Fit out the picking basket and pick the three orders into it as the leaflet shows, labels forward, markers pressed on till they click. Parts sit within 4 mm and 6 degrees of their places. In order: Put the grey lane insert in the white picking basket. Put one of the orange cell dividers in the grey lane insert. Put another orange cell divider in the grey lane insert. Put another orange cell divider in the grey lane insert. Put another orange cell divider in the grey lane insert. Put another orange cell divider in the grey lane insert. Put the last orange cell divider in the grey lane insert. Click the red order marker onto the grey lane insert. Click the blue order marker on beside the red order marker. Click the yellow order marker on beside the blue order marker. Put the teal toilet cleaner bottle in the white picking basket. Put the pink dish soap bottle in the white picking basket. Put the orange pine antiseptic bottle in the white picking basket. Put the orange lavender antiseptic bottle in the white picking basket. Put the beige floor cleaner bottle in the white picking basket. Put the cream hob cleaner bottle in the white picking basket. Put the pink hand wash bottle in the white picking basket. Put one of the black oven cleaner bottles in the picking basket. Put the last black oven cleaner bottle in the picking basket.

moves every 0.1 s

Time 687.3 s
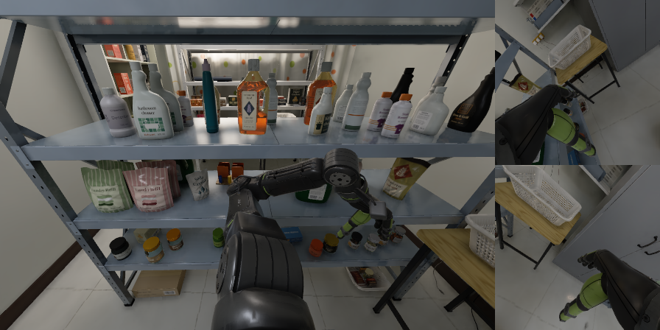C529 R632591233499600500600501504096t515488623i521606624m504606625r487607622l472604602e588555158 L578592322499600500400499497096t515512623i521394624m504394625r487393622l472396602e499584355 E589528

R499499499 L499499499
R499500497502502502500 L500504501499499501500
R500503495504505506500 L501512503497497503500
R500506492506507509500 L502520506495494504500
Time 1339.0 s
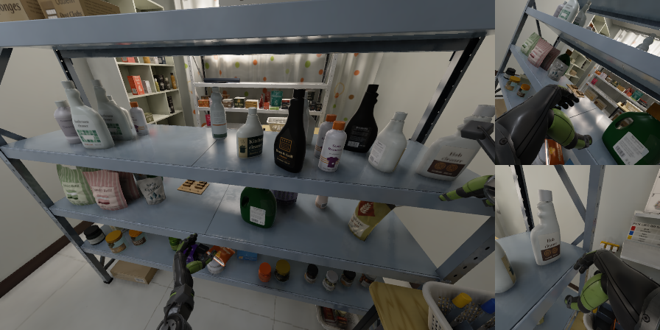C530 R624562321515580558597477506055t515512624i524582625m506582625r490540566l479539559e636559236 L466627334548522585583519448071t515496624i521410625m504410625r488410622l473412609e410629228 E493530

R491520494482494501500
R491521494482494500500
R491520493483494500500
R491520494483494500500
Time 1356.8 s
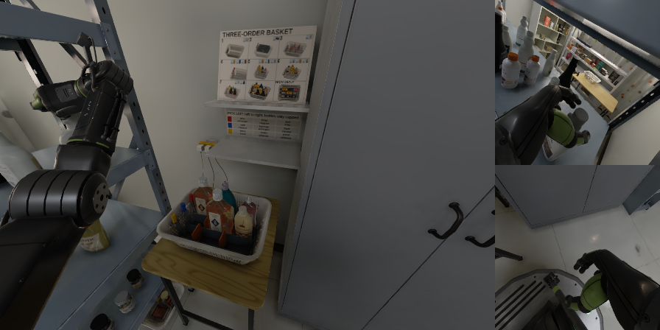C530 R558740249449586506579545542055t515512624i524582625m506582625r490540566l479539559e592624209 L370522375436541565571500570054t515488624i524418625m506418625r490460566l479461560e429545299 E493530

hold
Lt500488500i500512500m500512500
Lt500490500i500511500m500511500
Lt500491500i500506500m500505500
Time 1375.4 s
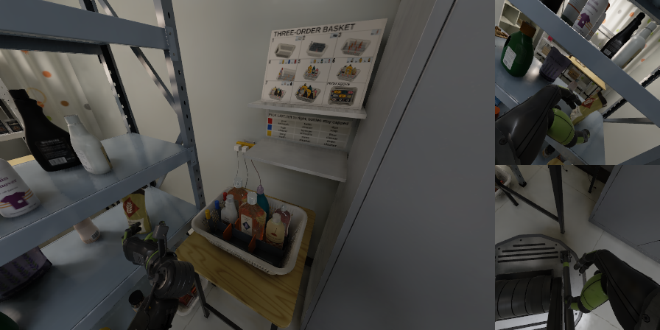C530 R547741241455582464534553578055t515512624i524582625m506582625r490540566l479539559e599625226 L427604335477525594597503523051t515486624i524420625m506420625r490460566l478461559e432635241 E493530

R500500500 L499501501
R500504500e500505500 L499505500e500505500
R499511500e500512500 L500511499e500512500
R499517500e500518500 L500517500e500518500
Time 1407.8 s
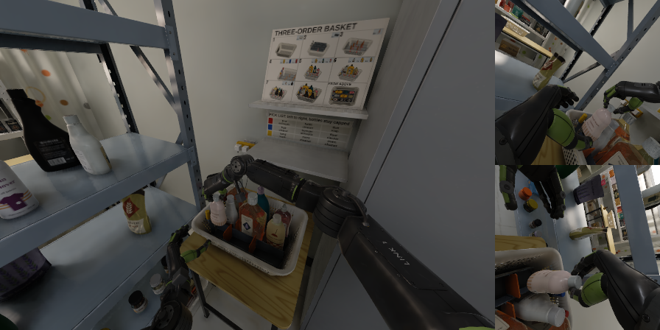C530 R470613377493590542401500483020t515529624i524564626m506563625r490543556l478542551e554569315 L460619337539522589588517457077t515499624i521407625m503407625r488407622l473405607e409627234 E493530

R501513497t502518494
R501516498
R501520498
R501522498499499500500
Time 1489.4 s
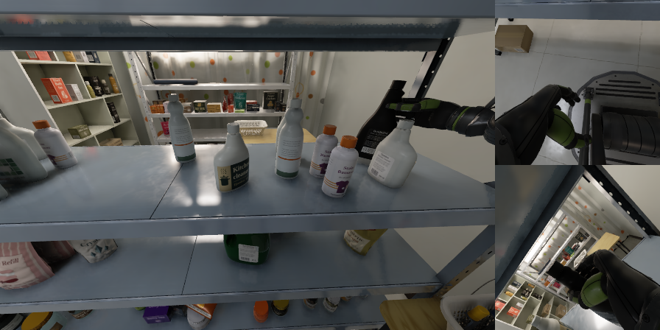C530 R612522378413500550550500587029t515524624i520567625m503569626r488571621l473572609e629560269 L457741230552582476553448433069t515495624i524411626m506411625r490460566l478461560e412626199 E493530

R528497492500513500500
R527497492501513500500
R527497492501513500500
R528497492500513500500
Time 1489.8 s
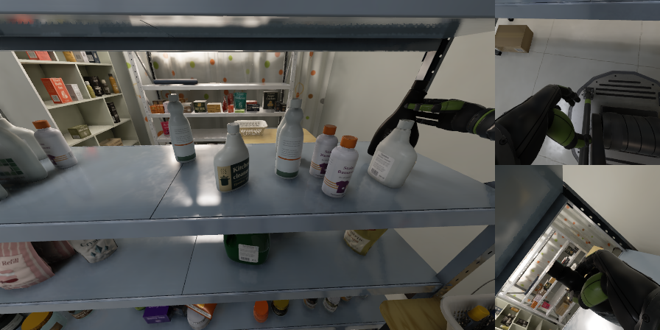C530 R625522376425500566566500575029t515524624i520567625m503569626r488571621l473572609e632559261 L457741230552582476553448433069t515495624i524411626m506411625r490460566l478461560e412626199 E493530

R528497492500514500500
R526497489500513500500
R522497484500512500500
R513496472500509499500
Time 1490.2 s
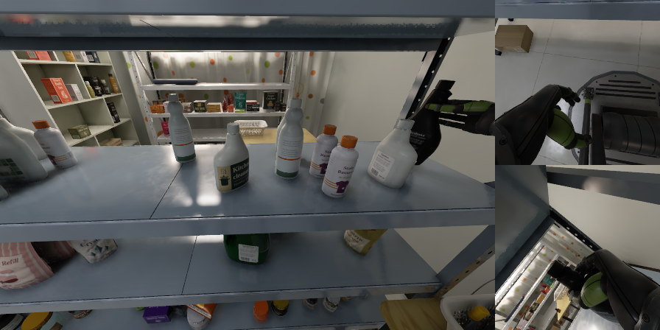C530 R637522371439500579579500561029t514524624i520567625m503569626r488571621l473572609e634557253 L457741230552582476553448433069t515495624i524411626m506411625r490460566l478461560e411626199 E493530

R502496460500506499500
R496496454500504500500e503489449
R494496454500503500500
R494496456500502500500
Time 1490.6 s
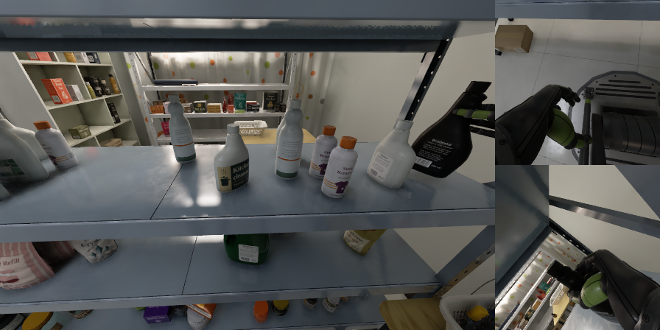C530 R636522352445500583583499555029t514524624i520567625m503569626r488571621l473572609e635553232 L457741230552582476553448433069t515495624i524411626m506411625r490460566l478461560e412626200 E493530

R494497457500502500500
R494497457500502500500
R494497456500502500500
R493497456500502500500
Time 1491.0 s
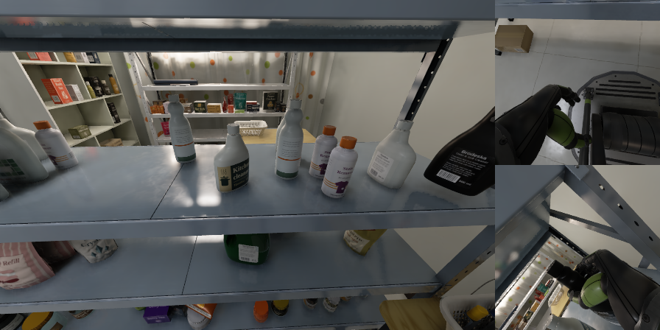C530 R635521332448500585585500552029t514524624i520567625m503569626r488571621l473572609e630550211 L457741231552582476553448433069t515495624i524411626m506411625r490460566l478461560e412626200 E493530

R493496457500502500500
R490496459t504527491m501490496l500498500
R484494462500499500500
R472490470500494500500
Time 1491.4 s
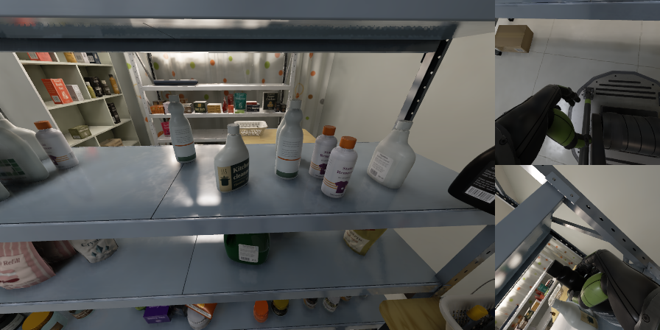C530 R630520314448499586586500552029t515524624i520567625m504569625r488570621l473571609e623553195 L457741231552582476553448433069t515495624i524411626m506411625r490460566l478461560e412626200 E493530

R461486478500490500500
R454484488500487500500
R450482494500485500500
R449482496500484500500
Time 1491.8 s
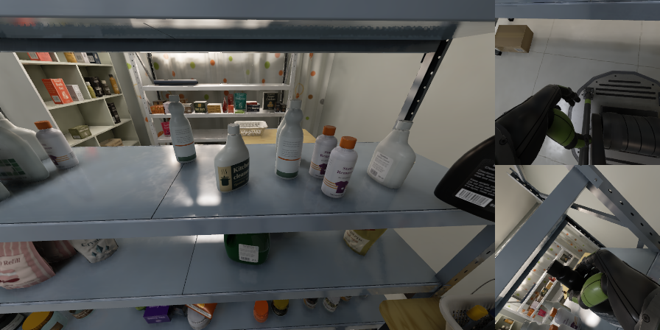C530 R609514308433500574574500567029t516524624i520567625m504569625r488570621l473570609e622559194 L457741231552582476553448433069t515495624i524411626m506411625r490460566l478461560e412626200 E493530

R449482496500485499500
R449482496500485499500
R449482496500484500500
R449483496500483500500
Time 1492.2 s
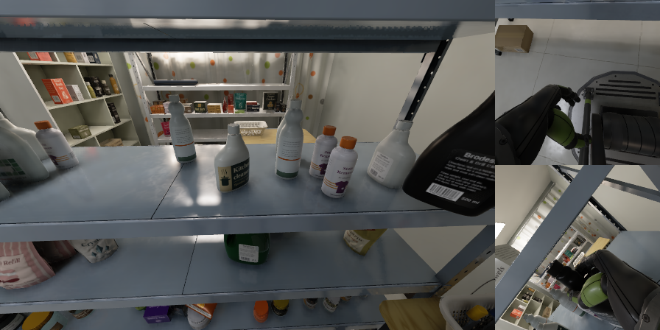C530 R587507304417500556556500583029t516524624i520567625m504569625r488570621l473570609e627558201 L457741231552582476553448433069t515495624i524411626m506411625r490460566l478461560e412626200 E493530

R450485496500483500500
R451487495500483500500
R454490494500482500500
R458493493500481501500
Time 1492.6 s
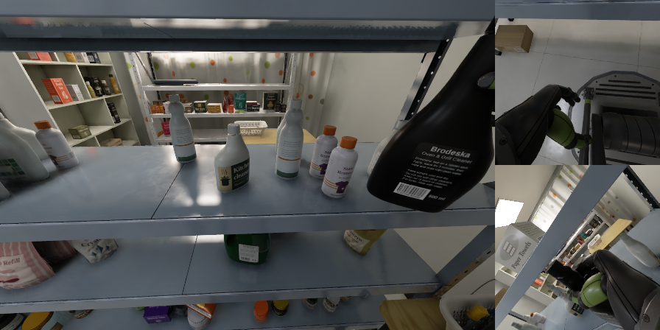C530 R566503300405500533533500595029t516524624i520567625m504569625r488570621l473570609e632556213 L457741231552582476553448433069t515495624i524411626m506411625r490460566l478461560e412626200 E493530

R460496493500481500500
R463498494500481500500
R466500494500481500500
R468502494500482500500
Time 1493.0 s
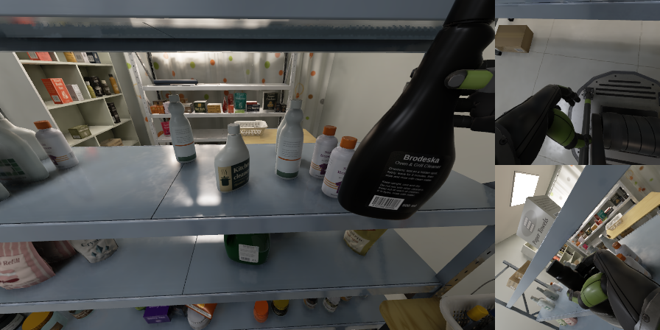C530 R551503295400500504504500600029t516524624i520567625m504569625r488570621l473570609e635556228 L457741231552582476553448433069t515495624i524411626m506411625r490460566l478461560e412626200 E493530

R468502493500482500500
R467502493500481500500
R467502494500481500500t502527492i500483495l499499500
R466502494500482500500
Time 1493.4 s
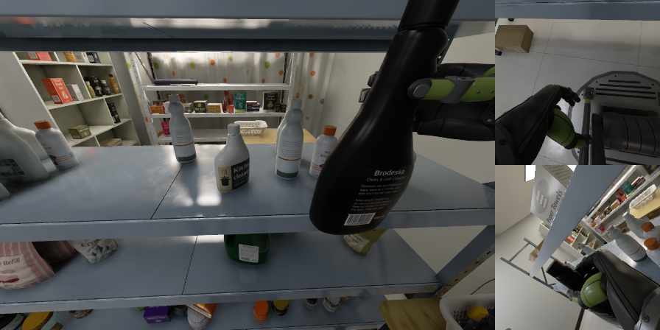C530 R537504291403500476476500597029t516524624i520567625m504569625r488570621l472570609e636556243 L458741231552582476553448433069t515495624i524411626m506411625r490460566l478461560e412626200 E493530

R466502493500482500500
R467502493500482500500
R469502493500483500500t502528491i500484495l500498500
R474501494500486500500
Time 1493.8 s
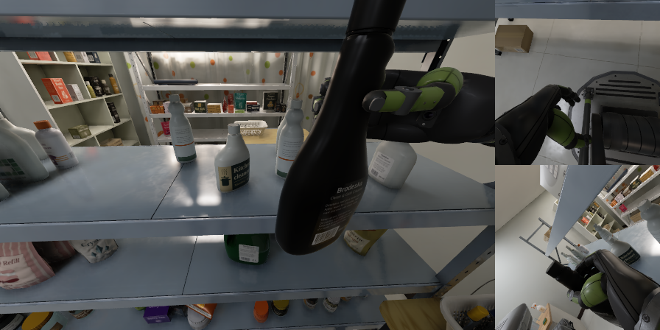C530 R524506286413500451451500587029t515524624i520567625m504568625r488570621l472570609e632555262 L458741230552582476553448433069t515495624i524411626m506411625r490460566l478461560e412626199 E493530

R480501496500489500500
R489500498500494500500
hold
hold
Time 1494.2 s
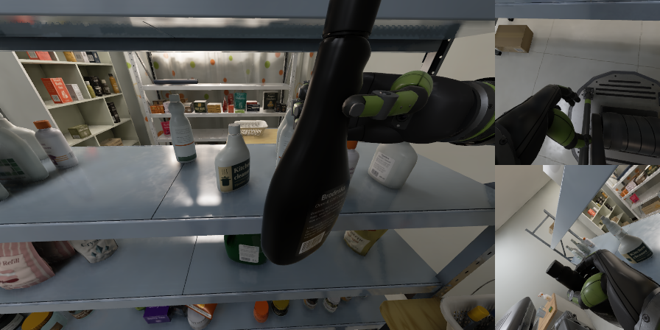C530 R520506285417500444444500583029t515524624i520567625m504568625r488570621l472570609e629555270 L458741230552582476553448433069t515495624i524411626m506411625r490460566l478461560e413626199 E493530

hold
hold
hold
hold
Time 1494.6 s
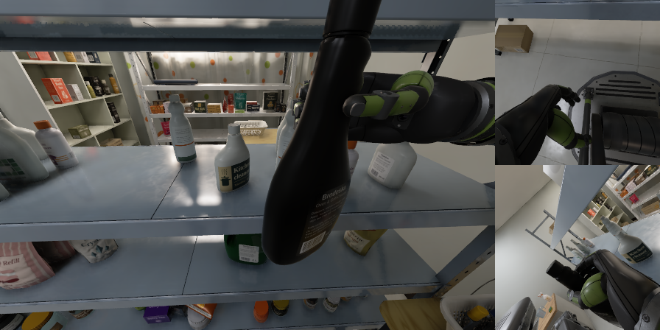C530 R520506285417500445445500583029t515524624i520567625m504568625r488570621l472570609e629555270 L458741230552582476553448433069t515495624i524411626m506411625r490460566l478461560e412626199 E493530

R499499501
hold
hold
hold
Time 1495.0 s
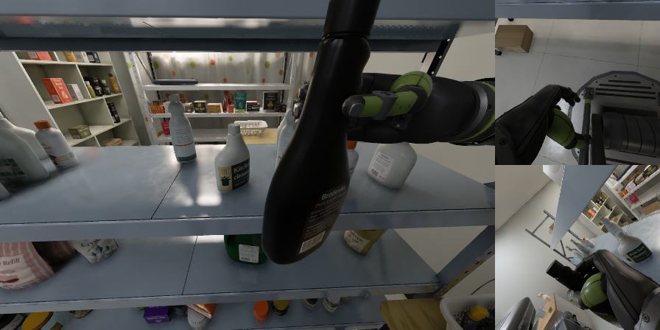C530 R520506285417500445445500583029t515524624i520567625m504568625r488570621l472570609e629555270 L458741230552582476553448433069t515495624i524411626m506411625r490460566l478461560e412626199 E493530

B499499498
B497497493
B494495486
B491491478
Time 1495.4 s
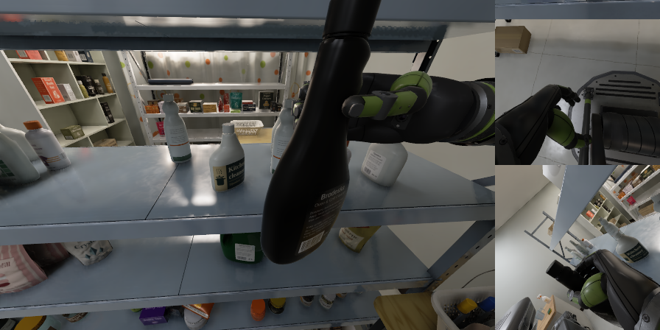C530 R520506285417500445445500583029t515524624i520567625m504568625r488570621l472570609e629555271 L458741230552582476552447433069t515495624i524411626m506411625r490460566l478461560e413626199 E493530

B488488471
B485486464
B481483457
B478481451
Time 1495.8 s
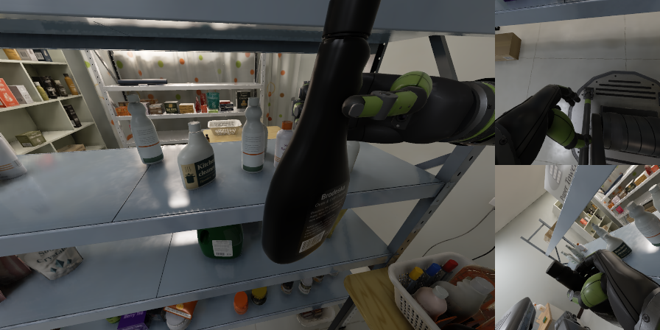C530 R520506285417500445445500583029t515524624i520567625m504569625r488570621l472570609e627555272 L458741230552582476552448433069t515495624i524411626m506411625r490460566l478461560e412626198 E493530

B477479446
B474477440
B472475435
B470474430
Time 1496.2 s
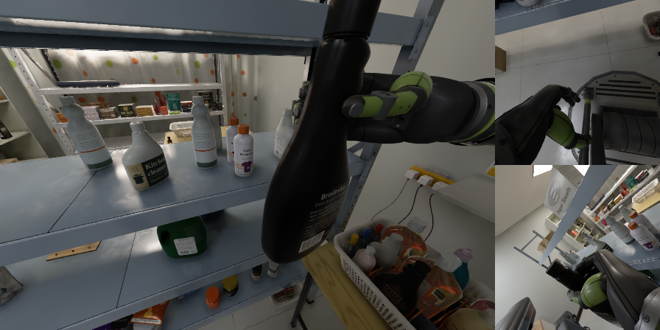C530 R520506285417500445445500583029t515524624i520567625m504568625r488570621l472570609e626555274 L458741230552582476552448433069t515495624i524411626m506411625r490460566l478461560e411626198 E493530

B467472426
B466470423
B465470420
B464470420
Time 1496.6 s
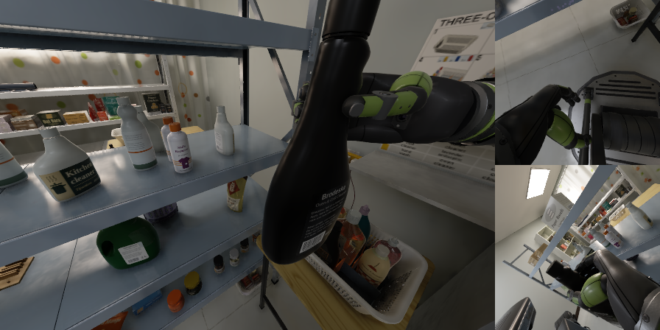C530 R520506285417500445445500583029t515524624i520567625m504568625r488570621l472570609e625555275 L457741230552582476553448433069t515495624i524411626m506411625r490460566l478461560e410626198 E493530

B463469418
B464469417
B464470418
Rr499498500 B464469418
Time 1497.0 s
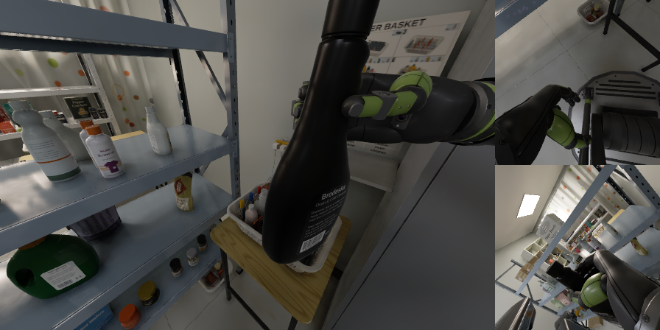C530 R520506285417500445445500583029t515524624i520567625m504568625r488570621l472570609e625555275 L457741230552582476553448433069t515495624i524411626m506411625r490460566l478461560e411626198 E493530

B465470421
B466471423
B468473427
B470474430
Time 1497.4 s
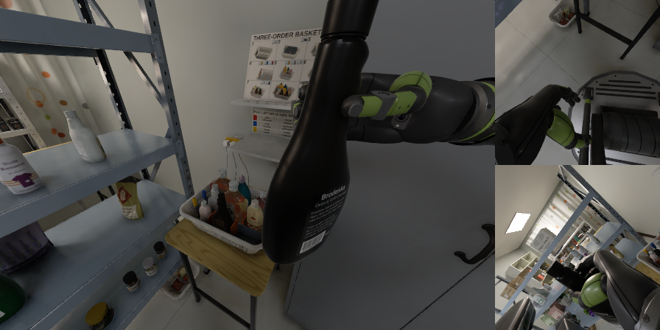C530 R520506285417500445445500583029t515524624i520567625m504568625r487570621l472570609e625555275 L457741230552582476553448433069t515495624i524411626m506411625r490460566l478461560e411626198 E493530

B471475434
B473476439
B476478444
B479481450
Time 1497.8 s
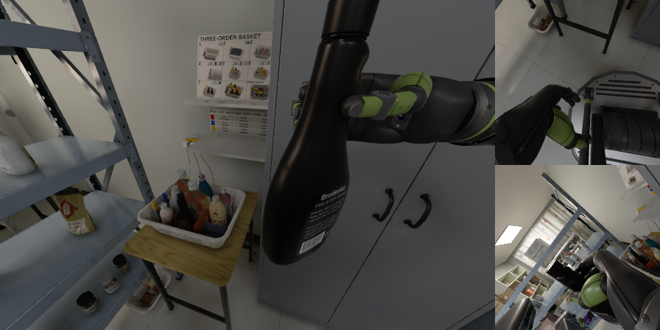C530 R520506285417500445445499583029t515524624i520567625m504568625r487570621l472570609e626555273 L457741231551582476553448433069t515495624i524411626m506411625r490460566l478461560e411626199 E493530

B481483457
B484485463
B487488470
B490491477
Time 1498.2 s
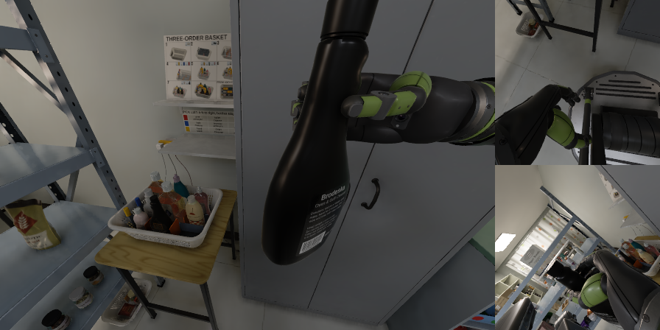C530 R520506285417500445445500583029t515524624i520567625m504568625r487570621l472570609e627555272 L457741231552582476553448433069t515495624i524411626m506411625r490460566l478461560e411626200 E493530

B494494484
B497497492
hold
hold
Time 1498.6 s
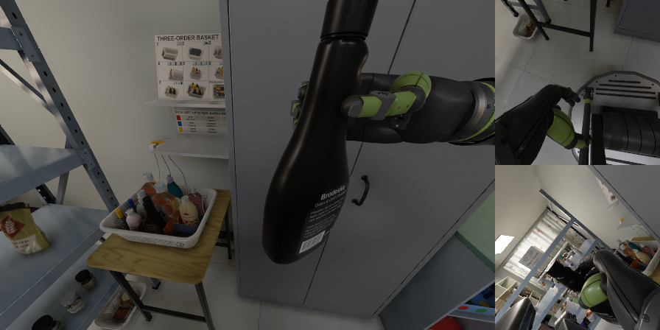C530 R520506285417500445445500583029t515524624i520567625m504568625r487570621l472570609e629555270 L457741230552582476553448433069t515495624i524411626m506411625r490460566l478461560e412626200 E493530

hold
hold
hold
R494506504 L498487508501503500500
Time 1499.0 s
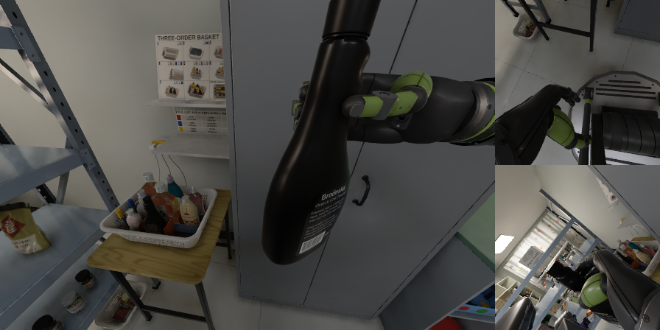C530 R520506285417500445445499583029t515524624i520567625m504568625r487570622l472570609e629555270 L458741231552582476552448433069t515495624i524411626m506411625r490460566l478461560e412626200 E493530

R488514509 L495473517503506499500
R483520513500499499500 L493463525504508499500
R480523516 L493457527504509499500
R479525516501499499500 L493455528505510498500e465477517
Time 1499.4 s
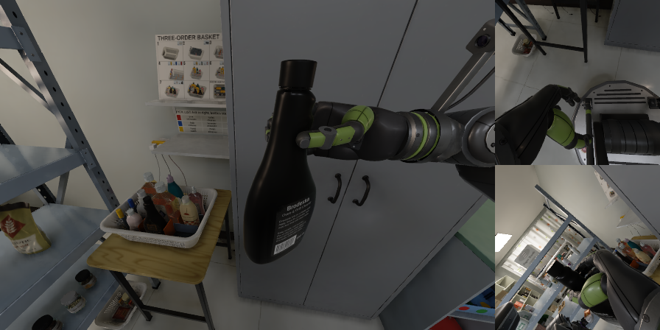C530 R513516291417501444444500583029t515524624i520567625m504568625r487570622l472569609e627557274 L455724241549583475543452423069t515495624i524411626m506411625r490460566l478461560e400619203 E493530

R479527516 L493454529505510498500
R479527516500499500500 L493454529504510498500
R480526516500499500500 L493454528505510498500
R480526516501499499500 L493455528505510498500
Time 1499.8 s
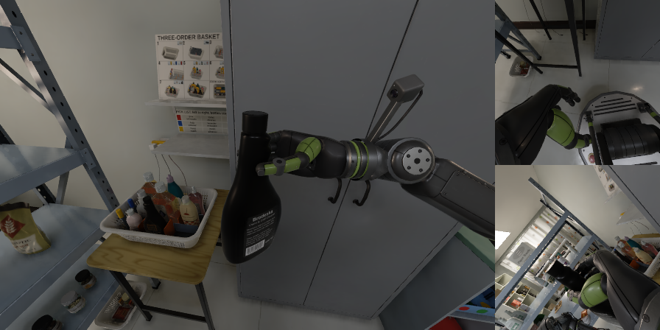C530 R504529298419502442442499581029t515524624i520567625m504568625r487570622l472570609e622562282 L452704254547584474529457415069t515495624i524411626m506411625r490460566l478461560e387608210 E493530

R480527516 L493454529505510498500
R480527516500499499500e487511516 L493454529505510499500
R480526515500499499500e487509515 L493454528505510499500
R480526515t501528491m501491497r501497500l500498500 L493454528504510498500
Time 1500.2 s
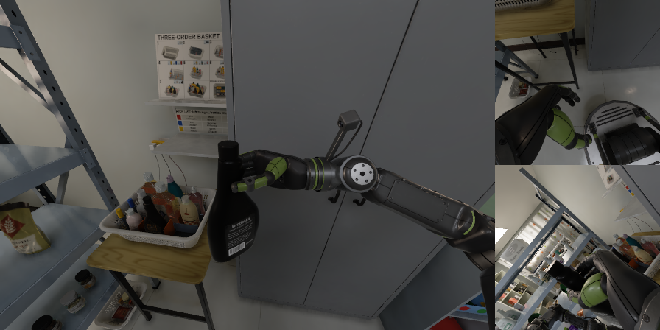C530 R495541306420503440440500580029t515524624i520567625m504568625r487570622l472570609e616568290 L448684267544585473515463408069t515495624i524411626m506411625r490460566l478461560e378596218 E493530

R480526515501500499500 L493454528504509498500
R481526515501499499500 L493454528505509498500
R481526514 L493454528505510499500
R481526514501499499500 L494454527505510499500
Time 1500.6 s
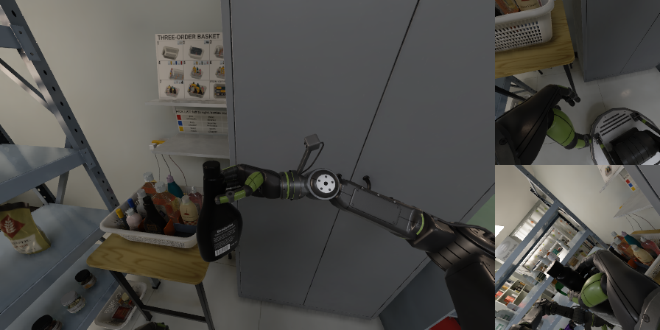C530 R486554313421504439439499579029t514524624i520567625m504568625r487570622l472570609e608575296 L445664279542587473500470405069t515495624i524411626m506411625r490460566l478461560e373583223 E493530

R480526515 L494454527505510498500
R480526515 L493454528505510498500
R481526515500499500500 L493453528505509499500
R481526515 L494453528505509499500
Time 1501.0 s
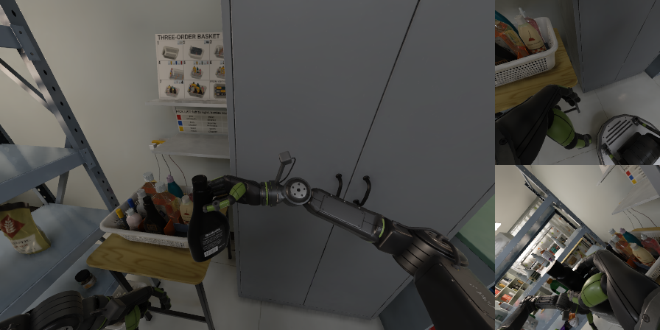C530 R477566320422505438438499578029t514524624i520567625m504568625r487570622l472570609e598585300 L442644292539588474486477404069t515495624i524411626m506411625r490460566l478461560e371575225 E493530

R481526515501499499500 L494454527504510498500
R481526514t502528491r500496499e476514506 L494454527504510498500
R481525514e476514505 L495454527505510499500
R483523514500499499500e476514504 L495454526505510499500
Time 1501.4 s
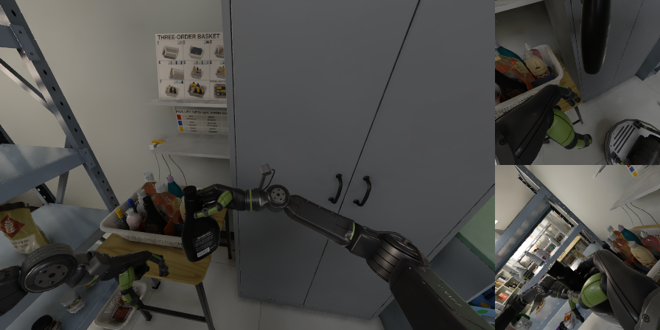C530 R468578327423506437437499577029t514524624i520567625m504568625r487570622l472569609e587593302 L438624304537589474471485406069t515495624i524411626m506411625r490460566l478461560e371572230 E493530

R485522513e477513503 L494454526505510498500e503500520
R488516510501500500500e481509502 L494454527505509498500
R491512506501500500500 L495453527505510499500
R496505502 L498452526504511499500
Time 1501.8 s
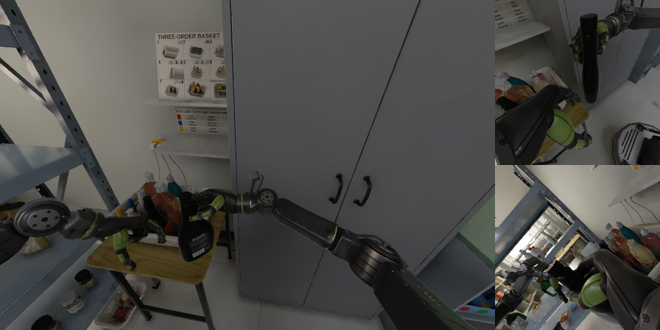C530 R463586331423507436436499577029t514524624i520567625m504568625r487570622l472569609e579597302 L435604317535590475456492411069t515495624i524411626m506411625r490460566l478461560e372573239 E493530

R500500500 L501451525504511499500
L507451522504512499500
L512452519503513499500
L517451516503513500500
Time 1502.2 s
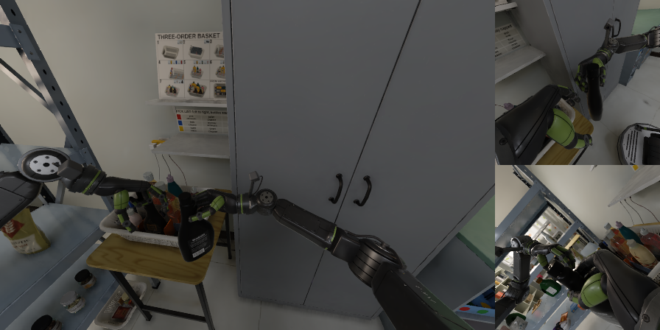C530 R463586331423507436436499577029t514524624i520567625m504568625r487570622l472569609e578598302 L438583326532591473440498420069t515495624i524411626m506411625r490460566l478461560e378572257 E493530

L522452513502514500500
L527453510501515500500e526478542
L531454508501515500500e529474540
L532455506502515500500e531473537
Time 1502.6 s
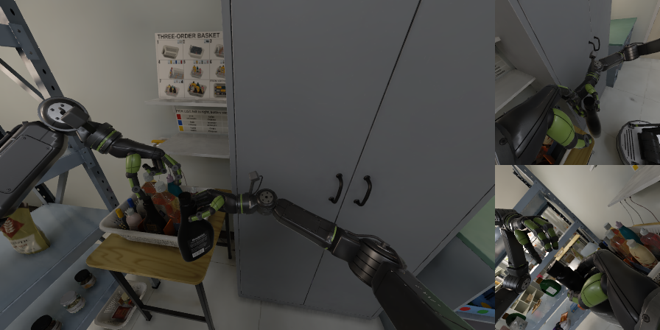C530 R462586331423507436436499577029t514524624i520567625m504568625r487570622l472569609e578598302 L450562331525591468423499436069t515495624i524411626m506411625r490460566l478461560e389562275 E493530

L531458505501514500500
L526465504501512500500
L519474503501509500500
L510485501500505500500
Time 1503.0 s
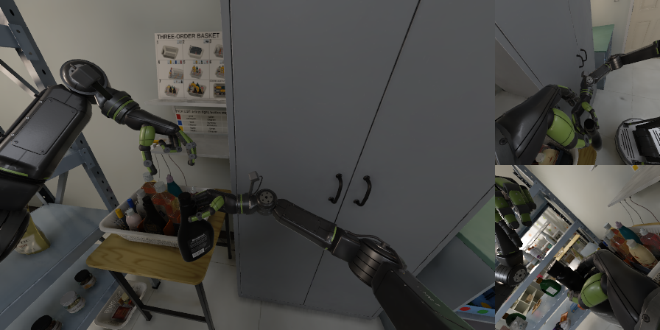C530 R462586331423507436436499577029t514524624i520567625m504568625r487570622l472569609e578598302 L459549333520592466413500450069t515495624i524411626m506411625r490460566l478461560e402552286 E493530

hold
L501499498
hold
hold
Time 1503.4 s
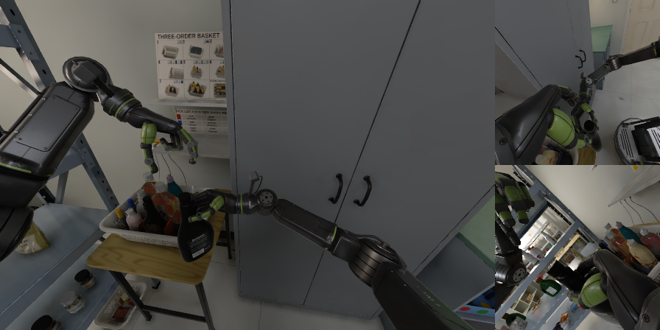C530 R462586331423507436436499577029t514524624i520567625m504568625r487570622l472569609e578598302 L459548333520592465413500450069t515495624i524411626m506411625r490460566l478461560e403551287 E493530

Rt503528491m500492497l501497499
R502497498
R503497498 L502498498
R503497498 L502498497
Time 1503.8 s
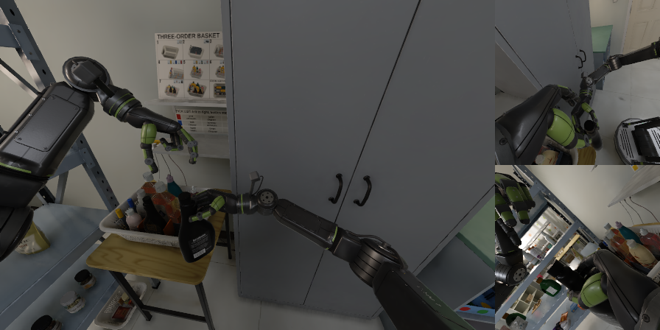C530 R463586331423507436436499577029t515524624i520567625m504568625r487569622l473568609e578598302 L459548333520592465413500450069t515495624i524411626m506411625r490460566l478461560e403551287 E493530

hold
hold
Rl500499500
L501501499t500494500i500504500m500505500
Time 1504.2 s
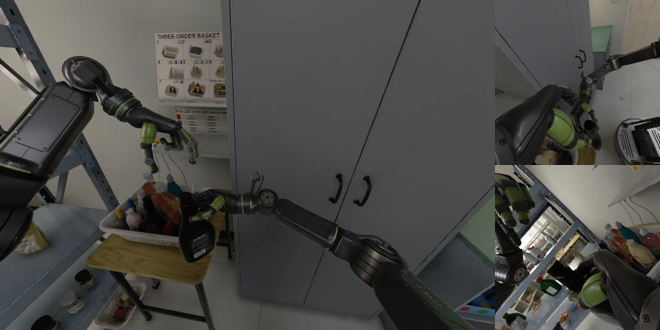C530 R463586331423507436436499577029t515524624i520567625m504568625r487569622l473569609e579598302 L459548333520592465413500450069t515495624i524411626m506411625r490460566l478461560e403551287 E493530

L502511498
R501498499501500500500 L504521496500499500500t500494500i500504500m500505500
R500498499502500501500 L504529495i500504500m500504500
L504532495501499500500t500496500i500502500
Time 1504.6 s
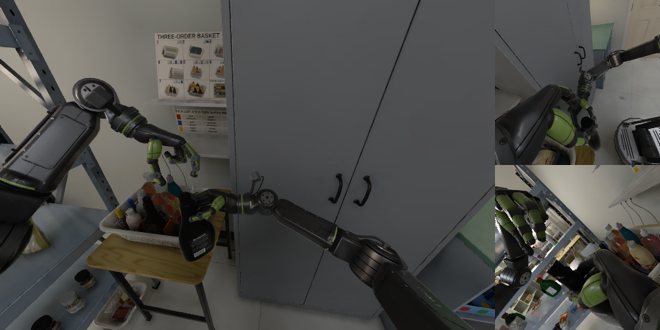C530 R463586331423507436436497577029t515524624i520567625m504568625r487569622l473569609e578598302 L461559332520592465414500449057t515489624i524417626m506417626r490460566l478461560e400558286 E493530

R500498499 L504530495t500499500i500503500
L504526495500499500500t500493500i500503500m500504499r500500499l501500499
L504522495t500501500i500501500m501500500r500501500l501500500e494512494
L503518496r500500501
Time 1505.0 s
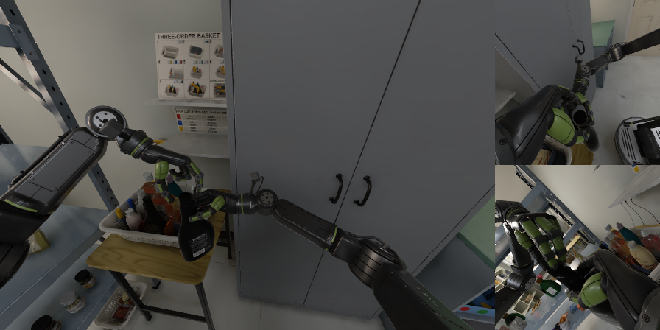C530 R463586331423507436436497577029t515524624i520567625m504568625r487569622l473569609e578598302 L462570330521592466414500448051t515486624i524419626m506420625r490460566l479461559e397565283 E493530

L502509497m500498500r500500501
hold
hold
hold
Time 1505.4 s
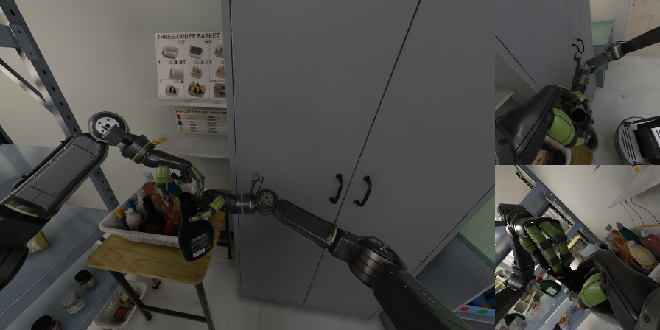C530 R463586331423507436436497577029t515524624i520567625m504568625r487569622l473569609e578598302 L462572330521592466414500449055t515488624i524418626m506418625r490460567l479461560e396567282 E493530

hold
Rt501527491i501484495m501492498r501496499l499499500 Lt500488500i500512500m500512500
hold
Lt500488500i500512500m500512500
